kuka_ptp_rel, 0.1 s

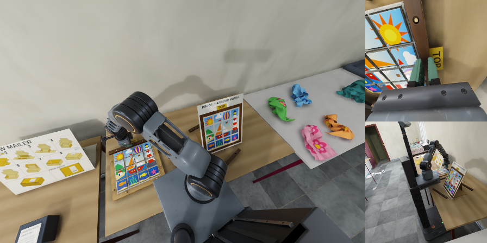R joints -32 47 94 0 39 -53, 478 260 56, 0 0 -100, 100 -9 0, 12. Torso joints 583. Base. Camera 5 130 753, 53 -29 -80, -48 -88 0

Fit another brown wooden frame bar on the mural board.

PTP_REL {A1 0.00, A2 -0.27, A3 0.00, A4 0.00, A5 0.28, A6 0.00}
